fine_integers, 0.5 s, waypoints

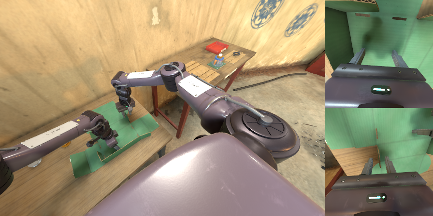R 595 -107 77, 1 18 -98, 1 98 18, 35. L 490 47 15, 0 0 -100, 100 -1 0, 79. Base. Head -38 53. Camera 111 -45 708, 48 -37 -80, -61 -79 0
59483,-10709,7750,239,31239,2761,3540,48981,4707,1475,-22317,-22104,-6,7906,0,0,0,-6550,9206

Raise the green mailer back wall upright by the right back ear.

60328,-10534,7010,238,31305,2094,3240,48844,4760,115,-22328,-22069,56,7950,10,14,5,-6550,9206
